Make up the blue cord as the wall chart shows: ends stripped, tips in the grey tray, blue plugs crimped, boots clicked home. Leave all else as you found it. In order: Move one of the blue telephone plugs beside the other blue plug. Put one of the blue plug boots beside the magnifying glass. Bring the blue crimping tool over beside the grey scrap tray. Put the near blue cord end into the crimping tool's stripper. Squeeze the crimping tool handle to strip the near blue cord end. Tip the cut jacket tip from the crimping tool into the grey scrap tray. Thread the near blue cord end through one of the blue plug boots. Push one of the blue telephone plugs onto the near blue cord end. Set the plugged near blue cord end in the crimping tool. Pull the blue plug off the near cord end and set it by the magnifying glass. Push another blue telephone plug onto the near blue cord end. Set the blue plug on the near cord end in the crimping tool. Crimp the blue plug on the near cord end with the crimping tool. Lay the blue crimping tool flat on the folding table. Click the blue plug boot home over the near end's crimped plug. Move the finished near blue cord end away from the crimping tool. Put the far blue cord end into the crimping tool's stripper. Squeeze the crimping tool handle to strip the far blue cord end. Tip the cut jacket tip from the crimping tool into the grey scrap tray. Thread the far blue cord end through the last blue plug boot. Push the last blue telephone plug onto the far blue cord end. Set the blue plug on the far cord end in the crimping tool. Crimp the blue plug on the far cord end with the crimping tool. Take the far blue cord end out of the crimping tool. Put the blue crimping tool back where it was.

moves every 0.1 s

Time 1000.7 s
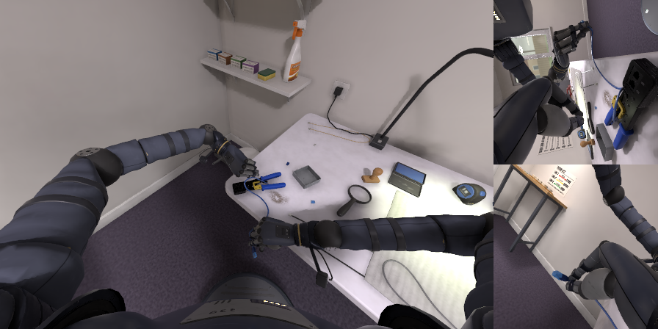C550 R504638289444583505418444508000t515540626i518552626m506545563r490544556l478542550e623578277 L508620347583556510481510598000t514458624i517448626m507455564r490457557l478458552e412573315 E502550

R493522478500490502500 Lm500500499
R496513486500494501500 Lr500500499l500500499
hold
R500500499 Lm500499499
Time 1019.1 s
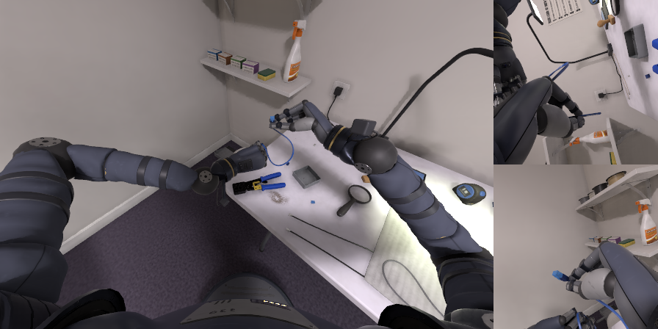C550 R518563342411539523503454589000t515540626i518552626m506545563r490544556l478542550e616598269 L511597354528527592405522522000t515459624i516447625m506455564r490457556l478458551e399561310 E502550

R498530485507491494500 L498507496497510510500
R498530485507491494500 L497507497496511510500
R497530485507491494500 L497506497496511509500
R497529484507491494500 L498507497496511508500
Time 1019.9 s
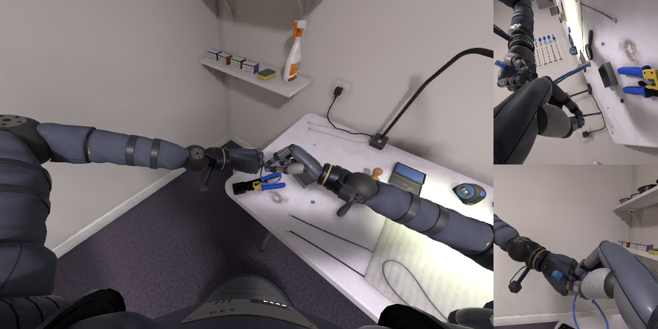C550 R515590328415552510471438573000t515540626i518552626m506545563r490544556l478542550e629579262 L509604351547545576415501553000t515459624i516447625m506455564r490457556l478458551e396548309 E502550

R496528481507491494500 L498508499496512505500
R495529480507491494500 L498507499496513504500
R494529480507491493500 L498508499497513504500
R493528480507490493500 L498508499497513503500
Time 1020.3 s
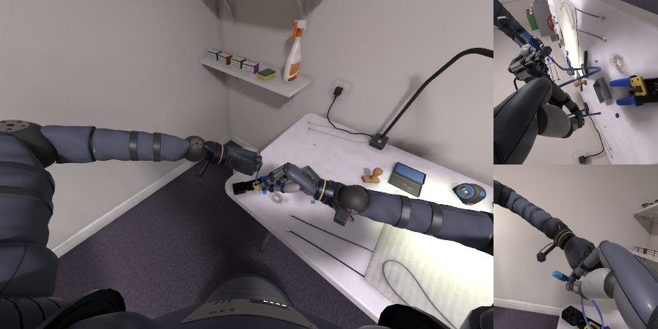C550 R514602320419559506456434561000t515540626i518552626m506545563r490544556l478542550e631571267 L509608350557552563427498568000t515459624i516447625m506455564r490457556l478458551e396551309 E502550

R493527480507490494500 L499508499496513502500
R493527479507491494500 L498508499496513502500
R493527479508491493500 L498508499497513501500
R493526478508491493500 L499509499497513500500
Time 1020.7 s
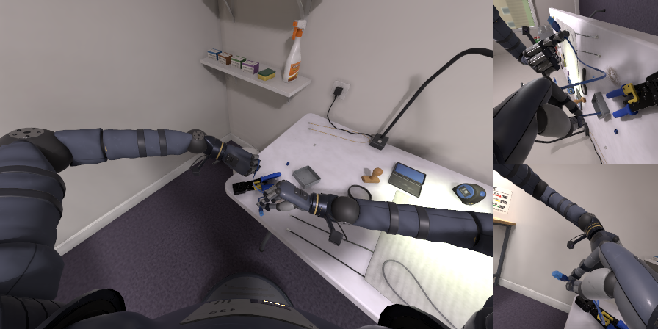C550 R511614311425566502442432546000t515540626i518552626m506545563r490544556l478542550e629571271 L508611348567556548441501581000t515459624i516447625m506455564r490457556l478458551e398557310 E502550

R493525478507491494500 L499509500497513500500
R493526479507491494500 L499509501497513499500
R492525479507491494500 L499509500497513499500
R492525478508491493500 L499509500497514498500
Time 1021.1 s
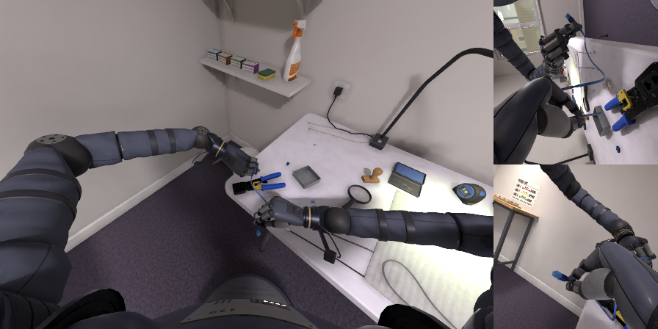C550 R508626301431572500431434530000t515540626i518552626m506545563r490544556l478542550e626574274 L508616348576557531459505591000t515459624i516447625m506455564r490457556l478458551e403562313 E502550

R492524477508491493500 L499509501497514497500
R492524476507491494500 L499509501497513496500
R491523476507491494500 L499510501498512497500
R491523476508491494500 L499506501499507498500
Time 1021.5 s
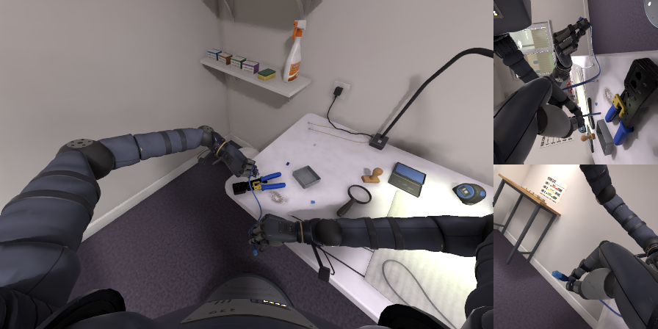C550 R505637291438578500422438512000t515540626i518552626m506545563r490544556l478542550e623579277 L508620347583554513478511597000t515459624i516447625m506455564r490457556l478458551e411568316 E502550

R492521478507492494500
R495513486504495496500
hold
R500500499 L500500500
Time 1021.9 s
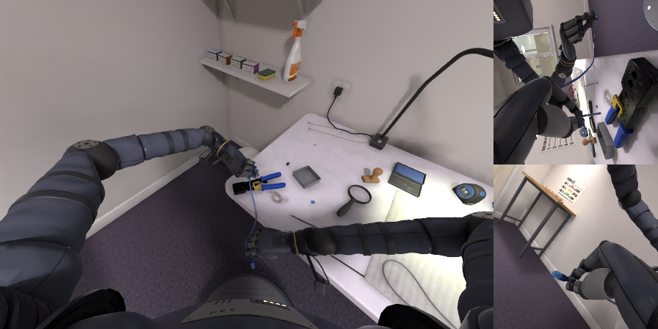C550 R503643285442582501418442502000t515540626i518552626m506545563r490544556l478542550e620582279 L508620348584553511480511597000t515459624i516447625m506455564r490457556l478458551e412568316 E502550

hold
hold
Rt502511497i500491497
Rt501503499i500498499 L500500500500501500500
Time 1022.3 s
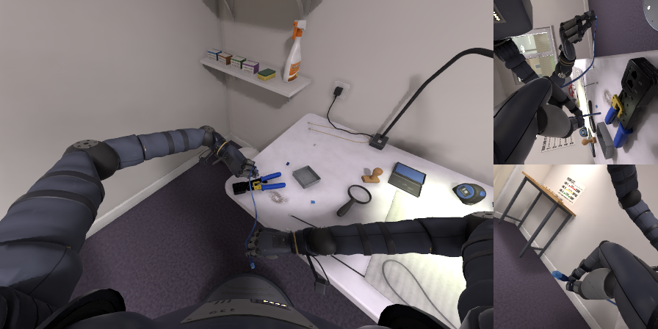C550 R503643285442582501418442502000t515540626i517552626m506545563r490544556l478542550e620582279 L508620348584554511480511597000t515459624i516447625m506455564r490457556l478458551e412568316 E502550

Rt500499500i500501500
Rt500498500i500502501
Rt501498500i500505501
R500500500t501497499i500506500m500500501
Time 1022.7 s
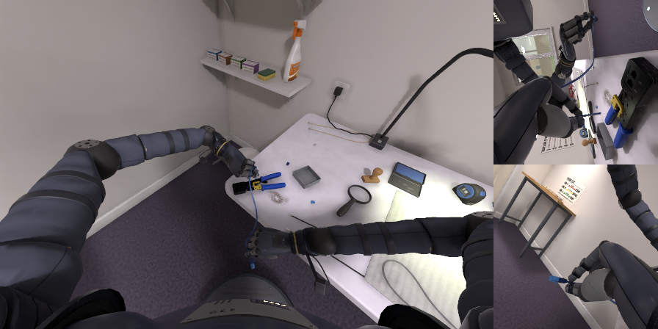C550 R503643285442582501418442502000t515536626i517554626m506545563r490544556l478542550e620582279 L508620348584554510481511598000t515459624i516447625m506455564r490457556l478458551e413568316 E502550

Rt501490499i499512499m500499505r500500503l500499501
Rt500485499i498517500m500500506r500498506l501498505
Ri498514500m500499507r501496505l501497505
Rt500494499i499507500m500500505r500498505l501499505
